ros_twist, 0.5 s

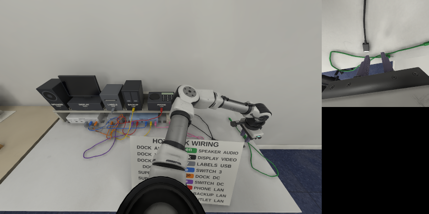R 596 -501 56, 1 -24 -97, 100 4 0, 32. Base. Head 0 43. Camera 253 0 624, 73 0 -68, 0 -100 0

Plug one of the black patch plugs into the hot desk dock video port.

twist: {linear: {x: -0.047, y: 0.007, z: -0.010}, angular: {x: 0.00, y: 0.01, z: -0.46}}
gripper: {position: 0.032}
cmd_vel: {linear: {x: 0.000, y: 0.000}, angular: {z: 0.000}}
head: {pan: 0.00, tilt: 0.00}
